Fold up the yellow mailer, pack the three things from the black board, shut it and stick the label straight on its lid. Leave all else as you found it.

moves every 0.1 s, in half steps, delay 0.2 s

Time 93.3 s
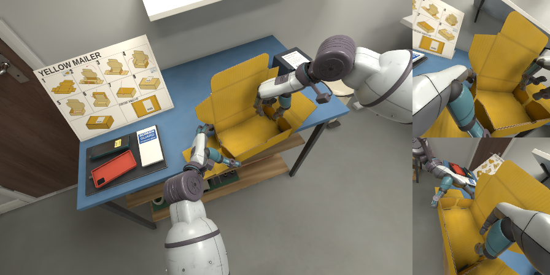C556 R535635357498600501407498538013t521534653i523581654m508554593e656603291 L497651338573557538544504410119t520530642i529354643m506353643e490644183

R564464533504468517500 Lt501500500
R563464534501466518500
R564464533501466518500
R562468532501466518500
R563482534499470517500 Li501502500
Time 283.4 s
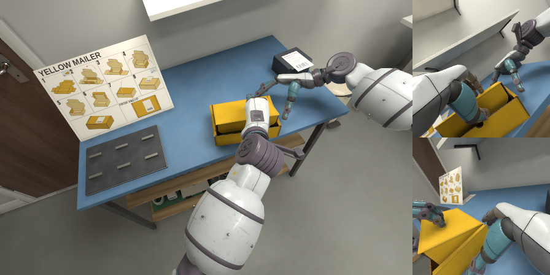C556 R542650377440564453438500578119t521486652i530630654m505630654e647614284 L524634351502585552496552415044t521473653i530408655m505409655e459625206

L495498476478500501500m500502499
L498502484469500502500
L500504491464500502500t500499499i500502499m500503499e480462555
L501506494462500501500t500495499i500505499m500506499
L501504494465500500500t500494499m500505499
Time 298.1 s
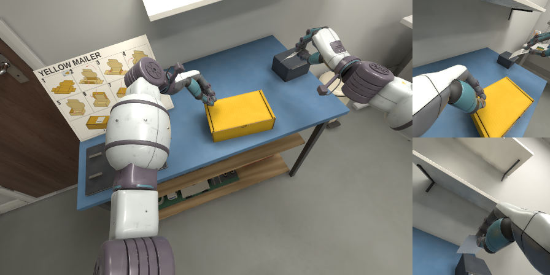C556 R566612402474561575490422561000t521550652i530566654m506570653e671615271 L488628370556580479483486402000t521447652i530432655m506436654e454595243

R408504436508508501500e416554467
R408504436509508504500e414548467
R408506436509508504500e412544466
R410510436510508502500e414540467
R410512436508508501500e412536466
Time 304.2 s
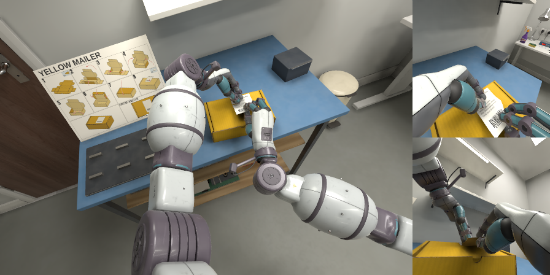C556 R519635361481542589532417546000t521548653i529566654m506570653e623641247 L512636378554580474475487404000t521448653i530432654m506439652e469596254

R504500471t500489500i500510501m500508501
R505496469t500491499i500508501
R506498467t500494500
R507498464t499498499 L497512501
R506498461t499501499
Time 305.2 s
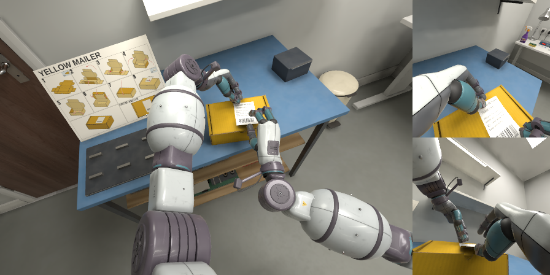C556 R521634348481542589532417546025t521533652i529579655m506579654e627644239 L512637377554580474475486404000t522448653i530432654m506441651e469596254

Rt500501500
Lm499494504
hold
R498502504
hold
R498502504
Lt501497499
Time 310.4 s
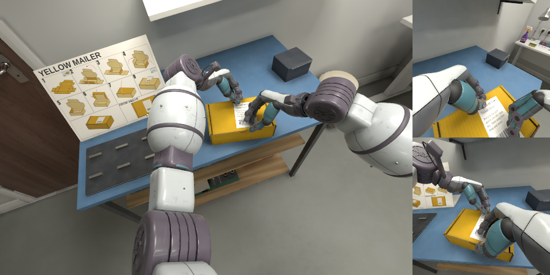C556 R520636348442581487487506599022t521536653i529579655m506579654e646628267 L512637378554580474475486404000t522448652i530432654m506442650e469596254

hold
R501504503
R503504503m500500501
R505504502m500501501
R505504502
R505504502
R505504502
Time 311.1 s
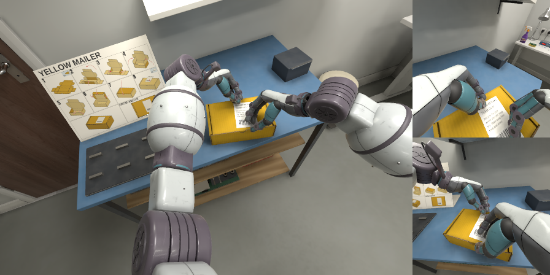C556 R521636348442581487486506599022t521536653i529579655m506579654e647628267 L512637378554580474475487404000t522448652i530432654m506442650e469596254

R505504502
hold
Rm499502501
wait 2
R500506504
R500508504
R500510504m500503501
R501510507
R501510513 L498516499
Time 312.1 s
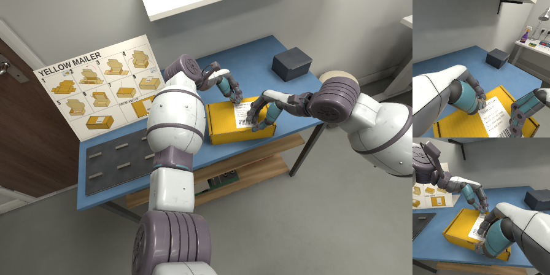C556 R522636349442581487486506599022t521536653i529579655m506578654e648628266 L512637378554580474475487404000t522448652i530432654m506442650e469596254

R499508522
R498508530m499506503
R497508531m499507503
R495510531m499508504
R495510531m499509504
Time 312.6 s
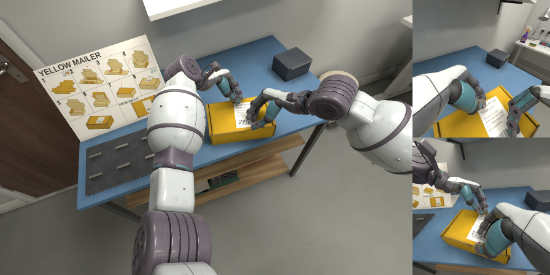C556 R522637351442581487486506599020t521536653i529579655m506576653e647627268 L512637378554580474475487404000t522448652i530432654m506442650e469596254

R495510531m499511504
R495512531m500512505
R495512531m500513505
R495512531m499514505
R496512533m499515505 Lt500497500
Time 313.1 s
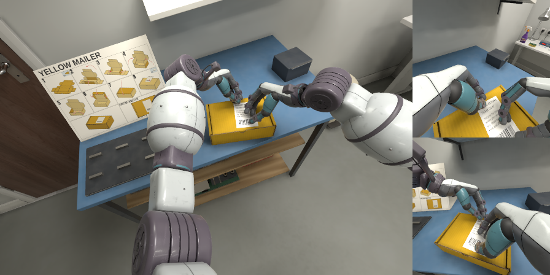C556 R521637358442581487486506599020t521536653i529579655m506575653e644626271 L512637377554580475475487404000t522448652i530432654m506442650e469596254

R497512531m499516506
R497512531
R495512531m499516506 Lt500497499
R494512533
R494514533m498516505
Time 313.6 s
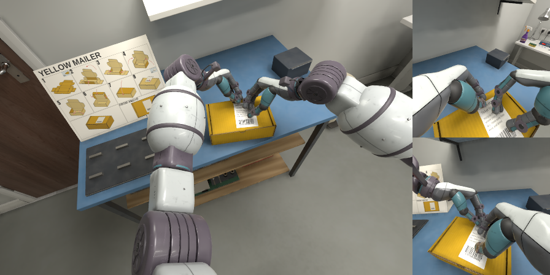C556 R520636364442581487486506599021t521536653i529579655m506577653e641624275 L512637377554580475475487404000t522448653i530432654m506441650e469596254

R497514527
Rm498516505
hold
hold
R500492504t500499500i500502500m498517505 L498494499
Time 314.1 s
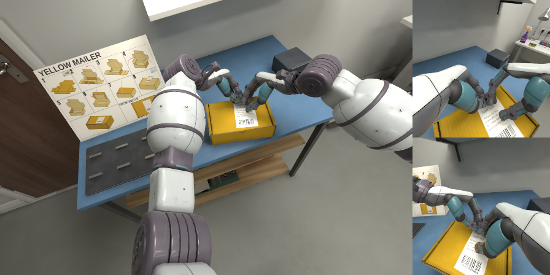C556 R519636370442581487486506599022t521537653i529579655m506579654e639622277 L512637377554580475475487404000t522448653i530432654m506441650e469596254

R505468502t500495500i500505500m499521504 L495470498t500508501i500492501m499487505
R523454493t500492500i500508500m499522502 L478454486t499529502i500477501m499475504
R543450477t500490500i500510500m501506498 L460448472t501534501i500466500m501466501
R559456465t500489500i500511500m501497497 L449454456t499532499
R559456460t500489500i500511500m501497497 L451456452i500485499m501483499
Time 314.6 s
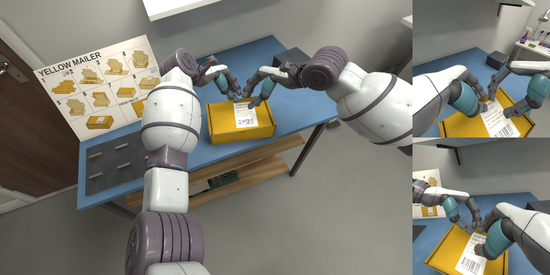C556 R522629369443581487487507599043t521530653i529586655m505602658e640621278 L509631376554580474475486404026t522465655i530416656m505421655e466595253

R555460454t500489500i500511500m501502498 L454462447m500490499
R552466446t500489500i500511500m500507499 L457466439
R551464439m500506500e562494477 L460466432
R551464435 L460464428
R551462435 L462464428
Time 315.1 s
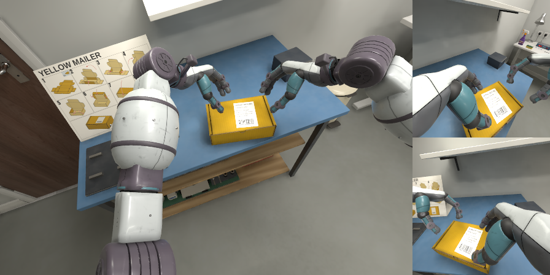C556 R536619358442581488487506599069t521513653i530604655m506603654e654621274 L497620363554581475475486404074t521490653i530395655m506395654e454597242

R548468440 L464468434e454498447
R531480464 L476480459
R513494486 L490494483
Lt501500500
hold
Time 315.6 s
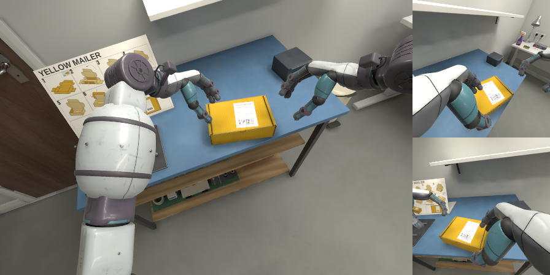C556 R547611344442581488487506599073t521511653i530605655m506605655e668619268 L489612348554581475475487404075t521490653i530395655m506395654e443598229

hold
hold
hold
R501500498
R501500498 L500502500
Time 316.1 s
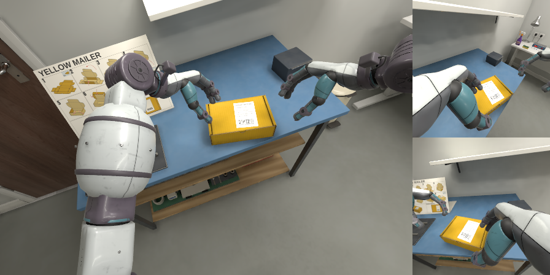C556 R547611345442581487487506599073t521511653i530605655m506605655e668619268 L489612348554580474475486404075t522490653i530395655m506395654e443598229

hold
hold
hold
hold
hold
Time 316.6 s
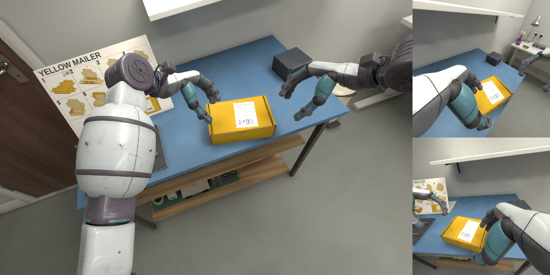C556 R547611344442581487487506599073t521511653i530605655m506605655e668619268 L489612348554580474475486404075t522490653i530395655m506395654e443598229

hold
hold
hold
hold
hold
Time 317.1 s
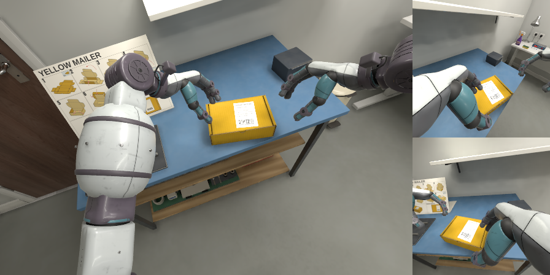C556 R547611344442581487487507599073t521511653i530605655m506605655e668619268 L489612348554580474475486404075t522490653i530395655m506395654e443598229

done
